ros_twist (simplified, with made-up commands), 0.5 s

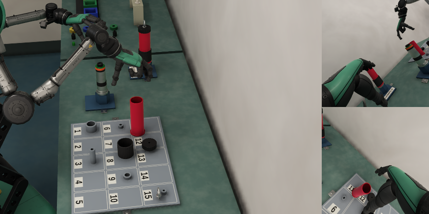R 415 -449 222, 0 0 -100, 92 -40 0, 96, tips 15 -12 123, 24 106 124, 6 106 125, -10 40 66, -22 39 60. L 571 -13 156, 26 -66 -70, -26 65 -71, 96, tips 15 12 123, 21 -106 124, 4 -106 125, -12 -107 122, -28 -104 102. Base. Camera -525 -1660 1184, 54 61 -58, 75 -67 0

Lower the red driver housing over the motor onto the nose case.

right_twist: {linear: {x: 0.027, y: -0.020, z: -0.078}, angular: {x: -0.01, y: -0.01, z: 0.02}}
right_gripper: {position: 0.065}
right_thumb: {thumb_x: 0.000, thumb_y: 0.038, thumb_z: 0.002}
right_index: {index_x: 0.000, index_y: -0.042, index_z: 0.002}
right_middle: {middle_x: -0.001, middle_y: -0.038, middle_z: 0.000}
right_ring: {ring_x: 0.000, ring_y: 0.000, ring_z: 0.000}
right_little: {little_x: 0.000, little_y: 0.000, little_z: 0.000}
left_twist: {linear: {x: 0.000, y: 0.000, z: 0.000}, angular: {x: 0.00, y: 0.00, z: 0.00}}
left_gripper: {position: 0.096}
left_thumb: {thumb_x: 0.000, thumb_y: 0.000, thumb_z: 0.000}
left_index: {index_x: 0.000, index_y: 0.000, index_z: 0.000}
left_middle: {middle_x: 0.000, middle_y: 0.000, middle_z: 0.000}
left_ring: {ring_x: 0.000, ring_y: 0.000, ring_z: 0.000}
left_little: {little_x: 0.000, little_y: 0.000, little_z: 0.000}
cmd_vel: {linear: {x: 0.000, y: 0.000}, angular: {z: 0.000}}
